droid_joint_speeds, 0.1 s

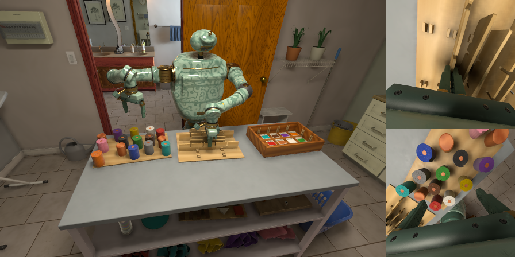R joints 98 89 -72 116 -132 133 -161, 371 -451 1032, -1 0 -100, -65 -76 1, 110. L joints 93 -4 -95 62 116 -99 -1, 528 -61 869, 0 0 -100, -99 14 0, 4. Torso joints 278. Base. Camera 1301 -377 1492, -82 23 -53, 25 97 2

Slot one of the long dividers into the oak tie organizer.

[0.00, 0.00, 0.00, 0.00, 0.00, 0.00, 0.00, 0.00, 0.11, 0.02, 0.03, 0.07, 0.12, -0.10, 0.08, 1.00, 0.000, 0.000, 0.000, 0.00]
